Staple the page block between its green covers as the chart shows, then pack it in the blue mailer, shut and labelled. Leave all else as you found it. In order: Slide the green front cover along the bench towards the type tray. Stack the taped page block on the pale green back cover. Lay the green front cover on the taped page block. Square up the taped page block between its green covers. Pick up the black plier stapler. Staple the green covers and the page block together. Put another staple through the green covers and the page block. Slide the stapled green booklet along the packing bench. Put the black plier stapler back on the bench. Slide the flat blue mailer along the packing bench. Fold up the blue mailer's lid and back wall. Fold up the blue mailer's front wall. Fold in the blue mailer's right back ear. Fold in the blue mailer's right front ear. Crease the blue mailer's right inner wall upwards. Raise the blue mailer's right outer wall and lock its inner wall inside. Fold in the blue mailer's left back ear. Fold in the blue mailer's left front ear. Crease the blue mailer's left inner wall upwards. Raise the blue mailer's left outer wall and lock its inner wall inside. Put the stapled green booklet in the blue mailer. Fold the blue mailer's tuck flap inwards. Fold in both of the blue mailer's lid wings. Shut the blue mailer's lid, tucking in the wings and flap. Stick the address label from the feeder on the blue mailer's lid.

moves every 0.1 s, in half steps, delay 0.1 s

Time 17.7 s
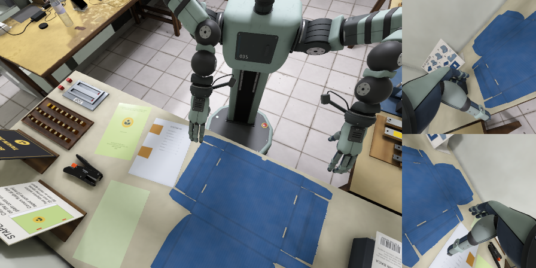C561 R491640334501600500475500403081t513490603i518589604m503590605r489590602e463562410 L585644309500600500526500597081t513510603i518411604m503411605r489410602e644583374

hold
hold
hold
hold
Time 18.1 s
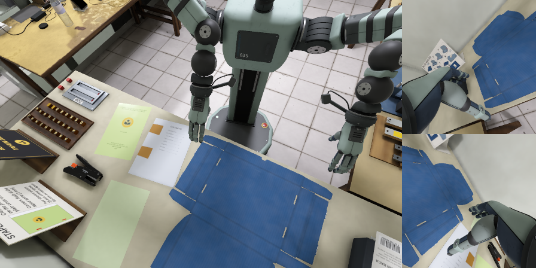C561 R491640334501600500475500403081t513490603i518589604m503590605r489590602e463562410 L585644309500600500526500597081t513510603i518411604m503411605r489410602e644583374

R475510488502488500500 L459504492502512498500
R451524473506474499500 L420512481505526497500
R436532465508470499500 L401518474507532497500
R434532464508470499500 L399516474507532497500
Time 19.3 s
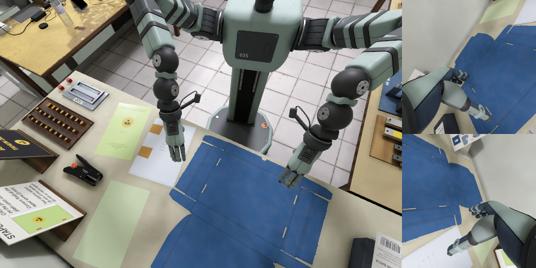C561 R473650323500600508509508401081t513490603i518589604m503590605r489590602e450574406 L555650301505600506557492582081t513510603i518411604m503411605r489410602e619579359

B498498498
B492490492
B484480484
B475470477
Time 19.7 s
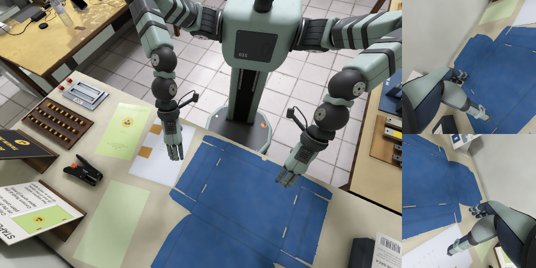C561 R470650326499600509507509401081t513490603i518589604m503590605r489590602e448574409 L551650303504600507558492581081t513510603i518411604m503411605r489410602e617579360

B468462470
B463456465
R500498502 B459453462
B459452462
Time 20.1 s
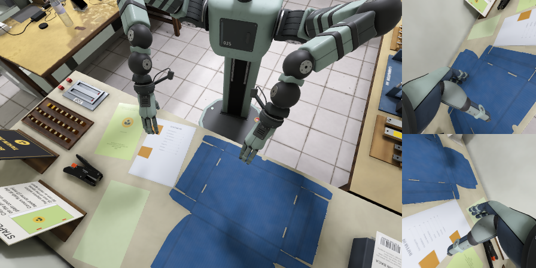C561 R445650353501600508498508400081t513490603i518589604m503590605r489590602e434574435 L524649323506600506565492575081t513510603i518411604m503411605r489410602e599579371

B461454463
B464458465
B469464470
B476471477
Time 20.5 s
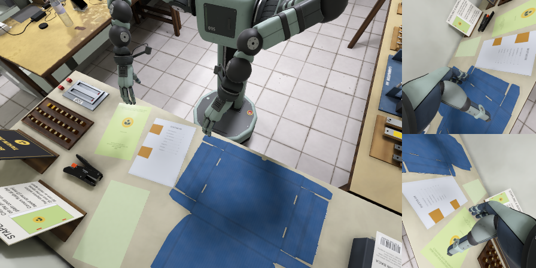C561 R420650390502600508486508401081t513490603i518589604m503590605r489590602e417574475 L495649350507600505574492567081t513510603i518411604m503411605r489410602e572579391

B485481485
B493492493
hold
hold
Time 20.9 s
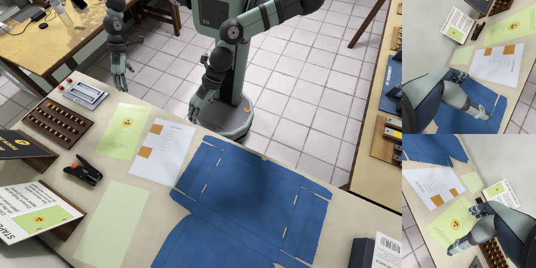C561 R415650398502600508483508402081t513490603i518589604m503590605r489590602e415574483 L489650356507600505576492565081t513510603i518411604m503411605r489410602e566580395

hold
R499496510500500500500
hold
R499498504
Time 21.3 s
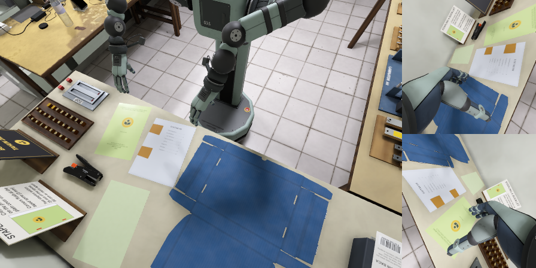C561 R416650398502600508484508402081t513490603i518589604m503590605r489590602e415574484 L489650356506600505576492565081t513510603i518411604m503411605r489410602e567579395

hold
hold
hold
hold
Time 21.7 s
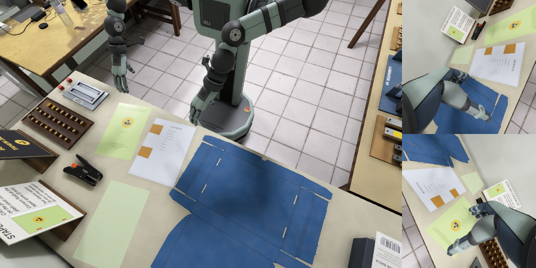C561 R415650397502600508484509402081t513490603i518589604m503590605r489590602e415574484 L489650356506600505576492565081t513510603i518411604m503411605r489410602e567579395

Lt500502499i500497498m500499499
Lt500509496i500490495m500493497r500497498
Lt500515491i500485491m500487493r500490494
Lt499517488i500486490m500486491r500486492
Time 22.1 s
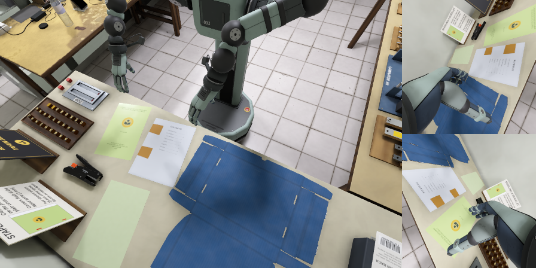C561 R415650398502600508484508402081t513490603i518589604m503590605r489590602e415574484 L489650356506600505576492565081t513515601i518405601m503406603r489408601e567579395

Lt500512490i500488490m500487489r500486491
hold
Lt500503496m500494495r500494494
Lt500502498r500495496
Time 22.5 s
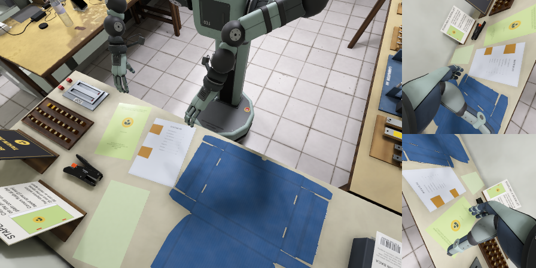C561 R415650397502600508484508402081t513490603i518589604m503590605r489590602e415574484 L489650356506600505575492565081t513530590i518391590m503392592r489393591e567579395

Lt500501499
Rt500498499i500503498m500501499
Rt500491496i500510495m500507497r500504498
Rt500485491i500515491m500511494r500511494
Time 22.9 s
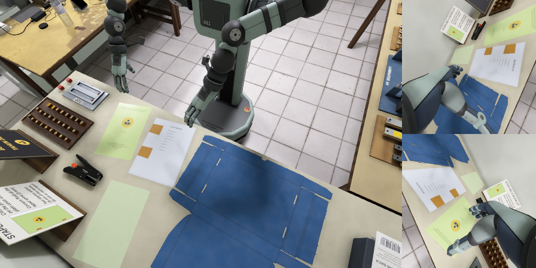C561 R415650397502600508484508402081t513489603i518590604m503590605r489590602e415574484 L489650356506600505576492565081t513531589i518390590m503389591r489389588e567579395

Rt499484489i500514490m500517489r500514491
Rt499488490i500512490m500512491r500513490
Rt500493494m500509492
Rt501497496m500505495r500507494
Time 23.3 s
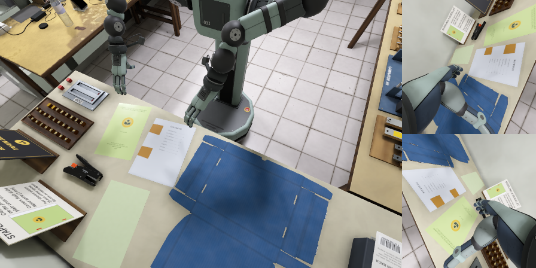C561 R415650397502600508484508402081t512471591i518607592m503607594r489605592e415574484 L489650356506600505576492565081t513531589i518390590m503389591r489389588e567579395

hold
R500502500t500499499m500501499 L498502502
R484524482498498500500 L469522492498492502500
R467548461496498501500r500501500 L434548479498484502500
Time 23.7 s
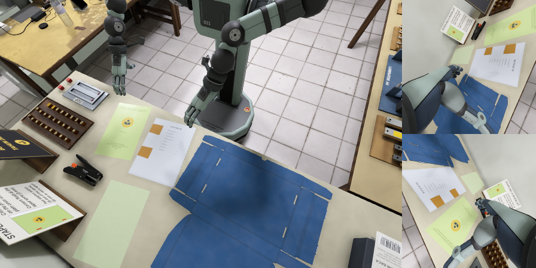C561 R415650397502600508484508402081t513469589i518610590m503611591r489610588e415574483 L488650356506600505575492566081t513531589i518390590m503389591r489389588e566579395

R457564447496498501500 L415564472498482502500
R455568445496498501500 L411566471495480503500
R459564450496498501500 L417564474495480503500
R461560450494496501500 L419562476495480503500
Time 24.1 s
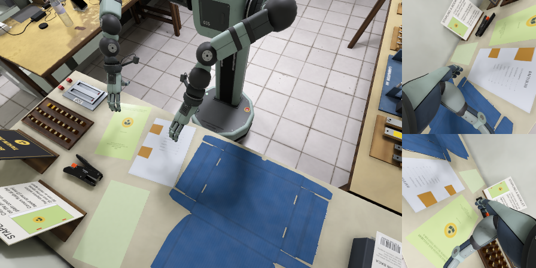C561 R406664385501600506485506401081t512469589i518610590m503610591r489611588e413583473 L470664349504600504565495576081t513531589i518390590m503389591r489389588e548586392

R461560450494496501500 L419562476495480503500
R459562450494498501500 L417562474495480503500
R461562450494498501500 L421562473495480503500
R464558453496498501500 L427558476495482503500
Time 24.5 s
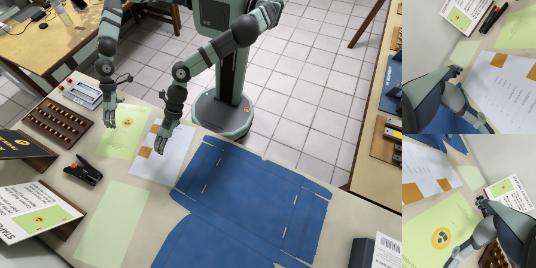C561 R397678374501600502488502401081t512469589i518610590m503610591r489611588e412597462 L452678343502600502553498585081t513531589i518390590m503389591r489389588e525599393

R476538468496498501500 L450538485495488503500
R494514487 L478514497
hold
hold
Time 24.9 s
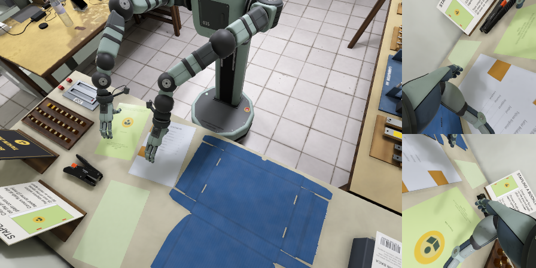C561 R392685367500600500489500401081t512469589i518610590m503610591r489611588e414608455 L442685340500600500547500588081t513531589i518390590m503389591r489389588e510613399

hold
R500500502
hold
L508498503
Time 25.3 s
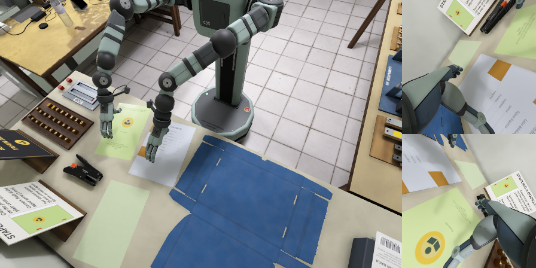C561 R392685368500600500489500401081t512469589i518610590m503610591r489611588e414608455 L442685340500600500547500588081t513531589i518390590m503389591r489389588e510613399

R501498504
hold
hold
R504502503 L504502503
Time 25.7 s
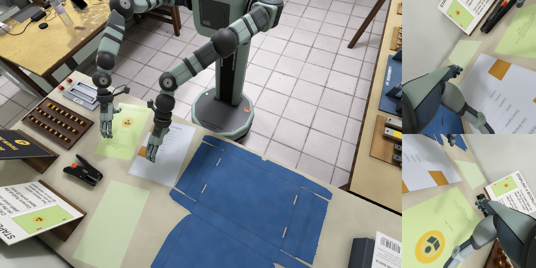C561 R392685368500600500489500401081t512469589i518610590m503610591r489611588e414608455 L443685340500600500547500588081t513531589i518390590m503389591r489389588e510613399

R506526503 L504526503
R507550505 L505550505
R509564507 L505562505
R507562505 L506560503
